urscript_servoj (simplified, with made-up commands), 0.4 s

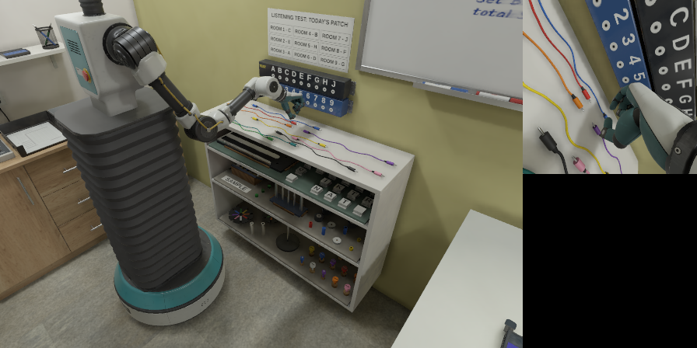R joints 20 13 90 1 -60 -21, 579 -369 925, 22 -41 -89, 96 25 12, 8, tips 17 31 106, 18 63 107, 6 43 74, -10 40 66, -21 39 59. Torso joints 408. Base. Camera -459 -1155 1549, 58 57 -58, 68 -73 -3
servoj([0.3462, 0.2340, 1.5772, 0.0210, -1.0548, -0.3631])
rq_move(235)
set_thumb([0.017, 0.031, 0.106])
set_index([0.018, 0.063, 0.107])
set_middle([0.006, 0.043, 0.074])
set_ring([-0.010, 0.040, 0.066])
set_little([-0.021, 0.039, 0.059])
set_torso([0.408])
set_base([0.000, 0.000, 0.0000])

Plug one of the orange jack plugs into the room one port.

servoj([0.2990, 0.0615, 1.4892, -0.2712, -0.8665, -0.3987])
rq_move(234)
set_index([0.018, 0.064, 0.107])
set_middle([0.006, 0.043, 0.075])
